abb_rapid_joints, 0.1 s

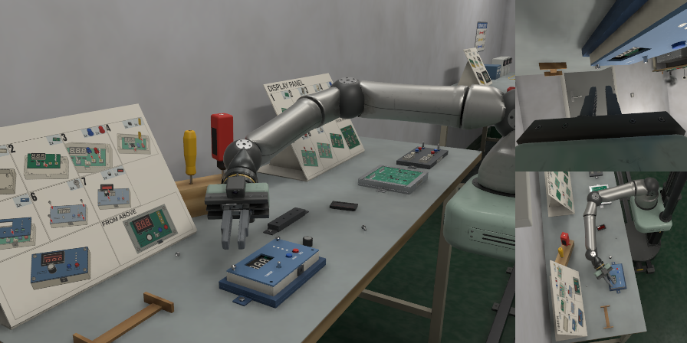R joints -4 86 75 83 -13 35 100, 370 586 85, -49 78 -38, -86 -51 5, 15. Torso joints 490. Base. Camera -91 1180 422, 55 -79 -28, -82 -57 0
MoveAbsJ [-4.3,86.2,75.0,82.7,-12.8,35.2,99.8], vmax, fine, tool0;
g_MoveTo 14.8;
Set_torso [489.6];
Set_base [0.0,0.0,0.0];

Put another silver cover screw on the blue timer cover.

MoveAbsJ [-4.5,86.3,75.0,82.5,-12.9,35.3,99.8], vmax, fine, tool0;
Set_base [0.0,2.2,0.0];
